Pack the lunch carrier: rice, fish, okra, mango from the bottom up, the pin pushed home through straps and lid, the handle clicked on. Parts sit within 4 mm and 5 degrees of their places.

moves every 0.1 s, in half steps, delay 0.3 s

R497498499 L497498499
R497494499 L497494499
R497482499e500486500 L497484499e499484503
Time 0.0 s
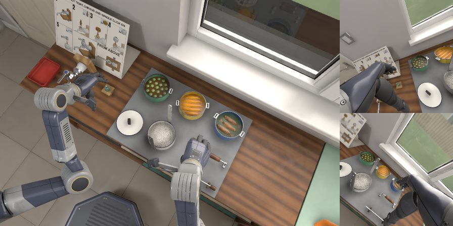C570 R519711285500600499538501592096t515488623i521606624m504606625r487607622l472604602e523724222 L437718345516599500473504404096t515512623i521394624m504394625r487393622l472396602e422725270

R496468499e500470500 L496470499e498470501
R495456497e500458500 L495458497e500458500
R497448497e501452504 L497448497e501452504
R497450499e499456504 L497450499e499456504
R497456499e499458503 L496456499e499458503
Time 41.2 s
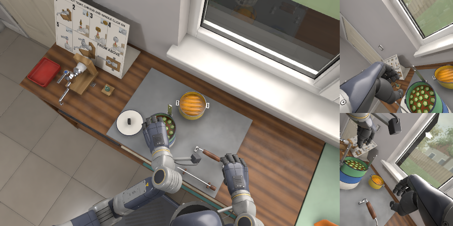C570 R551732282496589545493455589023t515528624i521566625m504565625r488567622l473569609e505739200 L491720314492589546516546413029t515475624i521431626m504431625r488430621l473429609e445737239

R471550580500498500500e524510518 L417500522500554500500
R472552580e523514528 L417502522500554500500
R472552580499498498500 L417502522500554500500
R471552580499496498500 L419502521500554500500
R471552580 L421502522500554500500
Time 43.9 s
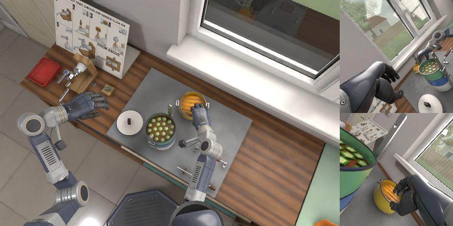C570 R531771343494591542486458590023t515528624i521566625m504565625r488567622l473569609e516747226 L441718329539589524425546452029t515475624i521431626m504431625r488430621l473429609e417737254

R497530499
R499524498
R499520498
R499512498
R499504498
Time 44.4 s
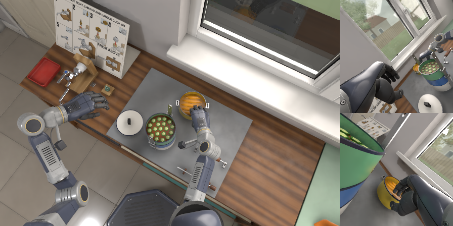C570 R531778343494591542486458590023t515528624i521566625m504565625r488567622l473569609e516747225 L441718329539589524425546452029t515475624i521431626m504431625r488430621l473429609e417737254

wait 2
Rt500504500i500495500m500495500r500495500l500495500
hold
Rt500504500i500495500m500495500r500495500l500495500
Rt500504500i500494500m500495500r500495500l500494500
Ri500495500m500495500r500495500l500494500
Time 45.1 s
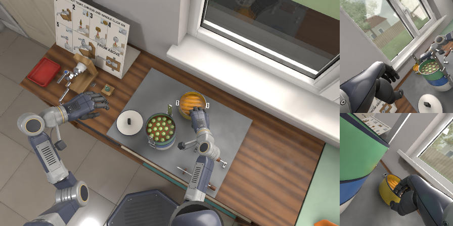C570 R531780343494591542486458590018t515530624i521563626m504563625r488564622l472566609e516747225 L441718329539589524425546452029t515475624i521431626m504431625r488430621l473429609e417737254

Rt500504500i500494500m500495500r500495500l500494500
Rt500504500i500494500m500495500r500499500l500494500
Rt500504500i500499499m500495500l501494500
R501502496t500504500
Rt500506498i500493498m500498499r500498499l501497499
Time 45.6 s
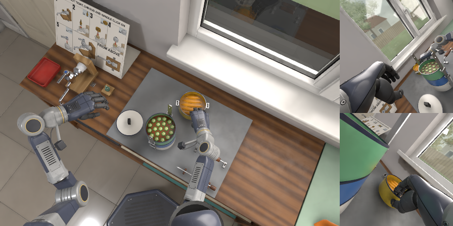C570 R531779343494591542486458590004t515536624i521556626m504554626r488558622l472557610e516747225 L440718329539589524425546452029t515475624i521431626m504431625r488430621l473429609e417737254

R501504496500502500500t500507497i500492498l501497499
Rt500507497i499491498m500497498
R499500496t500508497
R499496496t501510497l500499499
R499486496t501511497i500491498
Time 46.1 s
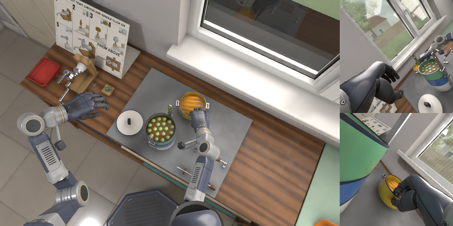C570 R531779343495590542487457589001t515538624i521554626m504552625r487558622l472554610e516747225 L440718329539589524425546452029t515475624i521431626m504431625r488430621l473429609e417737254

R499472498t501512496i500491497l500499500
R499462498t501514495i500490496m500497498
R499456498t502516495i499489496
R499464498t502517494
Ri498487495r500497499l500499500
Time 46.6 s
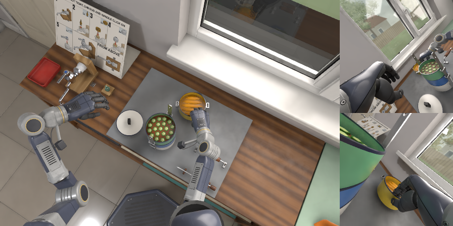C570 R531776343494591542487458590001t515537624i521554626m504552625r487558622l472553609e516747225 L441718329538589524425545452029t515475624i521431626m504431625r488430621l473429609e417737254

Rt502518493i498486494m500496498
hold
Rt502520492i499485494m500495498r501496498l500499500
Rt502521492
Rt502522491i499485494m501495498
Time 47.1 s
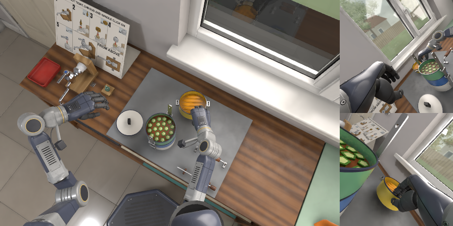C570 R531771342494591541487458590000t515538624i521553626m504552625r487558622l472551609e516747225 L441718329539589524425545452029t515475624i521431626m504431625r488430621l473429609e417737254

R497494499t502523490i498484493r500497499l501499499
Rt503524490i498483493
Rt503525489m500495497
hold
Rt502528487i495483492m500494497r500495498
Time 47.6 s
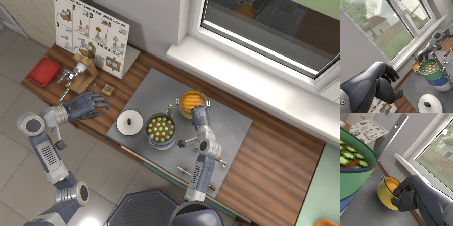C570 R531771343494591541487458590000t515538624i521553626m504551625r488558622l473550609e516747226 L441718329539589524425545452029t515475624i521431626m504431625r488430621l473429609e417737254

R499492496503498501500
R498472494t503530486i496482491
R498446492502496499500
R495420491502492499500t504530485i501480491m501494497
R493406492502490499500t503531484i499479490
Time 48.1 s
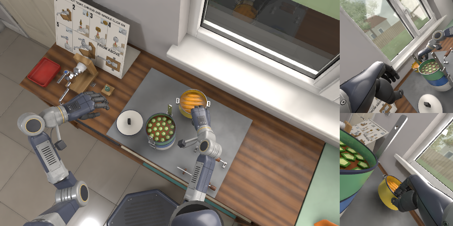C570 R530770342493591541486458590000t515538624i517552626m504551625r487556621l473550608e516747226 L441718329539589524425545452029t515475624i521431626m504431625r488430621l473429609e417737254

R493400492502490499500
R493400490503492501500t503533483i498478489m501493496
R493400490501492502500
R493400490500490500500t503534482i499477488m500492496r501496499
R493400490502490499500
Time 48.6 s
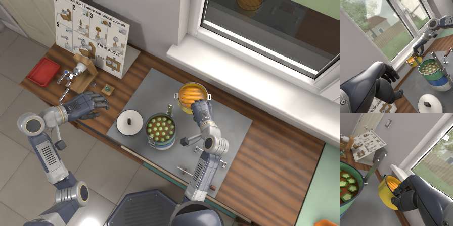C570 R529747341491591542480458588000t516539624i520552626m504551625r487556621l473550608e515747232 L441718329539589524425546452029t515475624i521431626m504431625r488430621l473429609e417737254

R492402488503488501500t503536481i499476488
R488408481501480502500
R482416476501474502500
R478438471500468500500t502535480i499474487m502492495
R475462468500466500500
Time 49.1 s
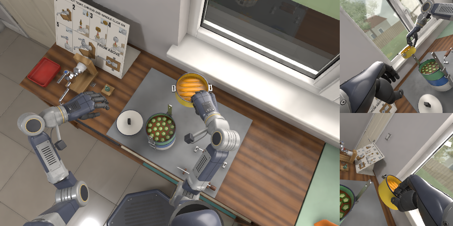C570 R526719337485590540469457585000t516540624i520553626m503551625r488555621l473550608e517743257 L441718329539589524425546452029t515475624i521431626m504431625r488430621l473429609e417737254

R475480468501464502500
R475488468501464502500
R475492468501464502500e519494509
R473494468501464502500e527498500
R473498468501464502500e530500495
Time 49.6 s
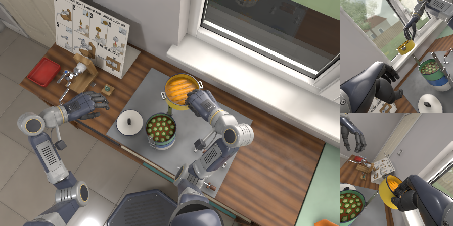C570 R520709330474591533446458573000t516540624i520552626m505551625r488555621l473550608e521739268 L441718329539589524425545452029t515475624i521431626m504431625r488430621l473429609e417737254

R475500468501464502500e534502489
R475502468499464503500e537502484
R476506470499466504500e534502483
R479512473501472504500m499493496r500496498e521506481
R483516480501478502500e512506484
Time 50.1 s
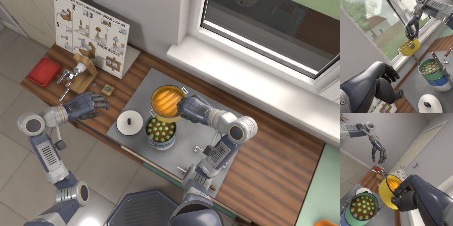C570 R513709321464591522425458551000t516540624i520552626m505551625r488555621l473550608e528738268 L441718329539589524425545452029t515475624i521431626m504431625r488430621l473429609e417737254

R490510488501486502500e505502490
hold
R499496496
Rt501535481i498474486r500497499
hold
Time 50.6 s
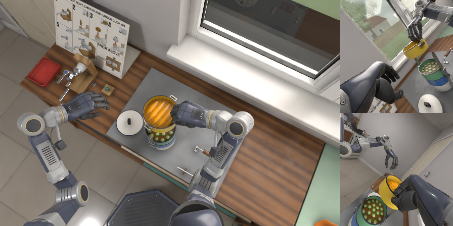C570 R509713316459590514417457535000t516540624i520553626m503551625r488555621l473550608e534739263 L441718329538589524425545452029t515475624i521431626m504431625r488430621l473429609e417737254

hold
R499504496504490499500e514498498
R500514494506480498500e525498492
R500526494506482498500e520502483
R500534494504488499500e511506476
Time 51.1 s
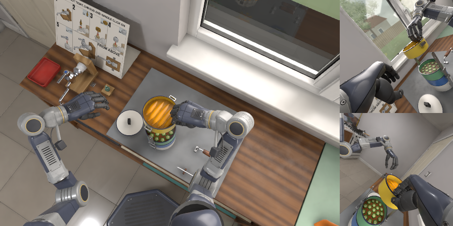C570 R509713316460591513415458532000t516539624i521552626m503551625r487556621l473550608e535739263 L441718329539589524425545452029t515475624i521431626m504431625r488430621l473429609e417737254

R499538496e505510469
R499536496e503510470
R499522496
hold
hold
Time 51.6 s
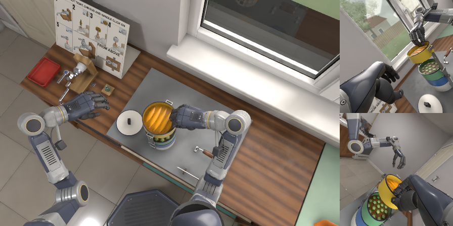C570 R509722316460591511412458522000t516539624i521552626m503551625r487556621l473550608e538740258 L441718329538589524425545452029t515475624i521431626m504431625r488430621l473429609e417737254

hold
R499496498500504500500
R499498498499508498500t500535481i497474486m501493497r501495498e505500490
R499504496e507502487
R499510496501502502500e503504489
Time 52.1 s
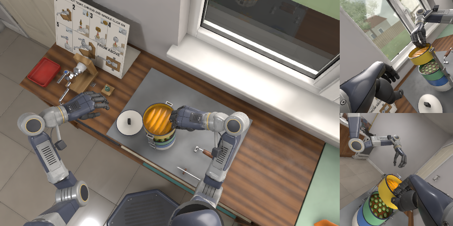C570 R509724316460591511412458523000t516539624i521552626m503551625r487556622l473550608e538741255 L441718329538589524425545452029t515475624i521431626m504431625r488430621l473429609e417737254

R499512496e499504490
R499510498
R499506498
R499500496
hold
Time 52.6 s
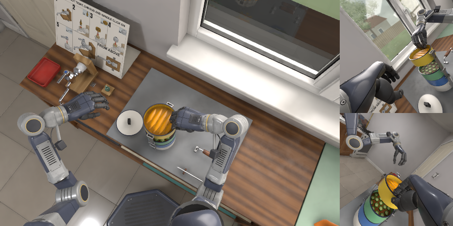C570 R509727316461591512413459526000t516539624i521552626m504551625r488556622l473550608e538742252 L441718329538589524425545452029t515475624i521431626m504431625r488430621l473429609e417737254

hold
R499516498
R499538498500502500500
R499550496
R499552496
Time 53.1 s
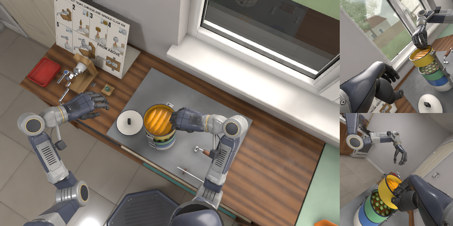C570 R509728316461591512412459526000t516539624i521552626m504551625r488556622l473550608e538742251 L441718329538589524425545452029t515475624i521431626m504431625r488430621l473429609e417737254

R499540496
R499524496498502501500
R499510498
R499502498501500502500t499535481i497473485
hold
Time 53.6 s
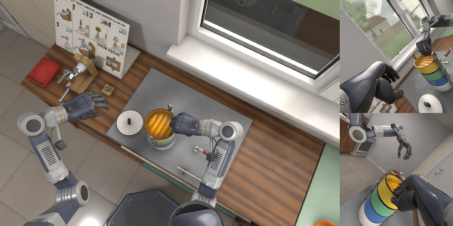C570 R509741315461591512413460527000t516539624i521552626m504551625r488556622l473550608e532745245 L441718329538589524425545452029t515475624i521431626m504431625r488430621l473429609e417737254

hold
R499500498500500500500t499518493i499486494m501496498r500498499 L484500503
Rt501500500i500499500m500499500r500499500 L466498506
Rt500499500i500501500m500502500r500501500l500502500 L452498507
Rt499498500i500502500m500503500r500503500l500503500 L446498508
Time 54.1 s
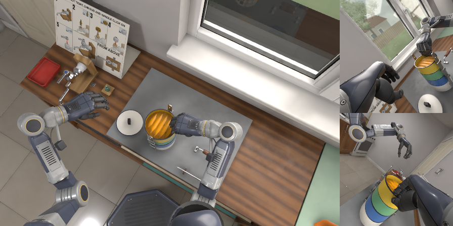C570 R509742315461591512413460528000t516539624i522552626m504551625r488556622l473550608e531745245 L439718329538589524425545452029t515475624i521431626m504431625r488430621l473429609e416737255

Rt499497499i500505500m500504499r500504500l500505500 L450500509
Rt499493500i500509499m500509500r500505499l499510500 L460498506
Rt499489500i499511499m500511500r500508500l499511501 L477498501
Rt500494500i499507499r500505500
Rt500499500l500507501
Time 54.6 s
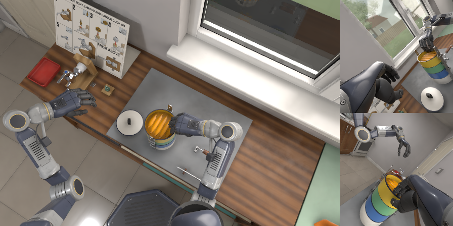C570 R509742315461591511413460528006t516535624i522556626m504555625r488560622l473554608e531745245 L428718332539589524425546452029t515475624i521431626m504431625r488430621l473429609e412734258

R499494498m500501500
R497472499
R492448500501506497500t500496500i500504500m500505500r500504500l500506500
R469438510501520496500t500492500i500508500m500508500r500508500l500509500
R445440517500536494500
